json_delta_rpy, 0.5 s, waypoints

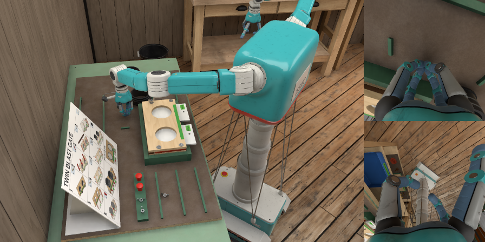R 288 -399 213, 0 0 -100, -99 11 0, 27, tips 0 -20 111, 96 0 108, 0 21 111, -95 0 110. L 554 390 40, -13 7 -99, 96 26 -11, 0, tips 0 6 124, 8 0 123, 0 -7 123, -8 0 124. Base. Camera -357 1322 1135, 40 -63 -67, -84 -55 2

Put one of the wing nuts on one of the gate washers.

{"right": {"position": {"x": -0.2, "y": -0.1, "z": 0.0}, "thumb": {"thumb_x": 0.0, "thumb_y": -0.7, "thumb_z": -0.1}, "index": {"index_x": -0.1, "index_y": 0.0, "index_z": 0.2}, "middle": {"middle_x": 0.0, "middle_y": -0.1, "middle_z": -0.2}, "ring": {"ring_x": -1.7, "ring_y": 0.0, "ring_z": -1.7}}, "left": {"position": {"x": -0.1, "y": 0.0, "z": -11.4}, "thumb": {"thumb_x": 0.0, "thumb_y": -5.0, "thumb_z": -3.0}, "index": {"index_x": -5.2, "index_y": 0.0, "index_z": -2.6}, "middle": {"middle_x": 0.0, "middle_y": 6.6, "middle_z": -3.2}, "ring": {"ring_x": 7.1, "ring_y": 0.0, "ring_z": -3.8}}}
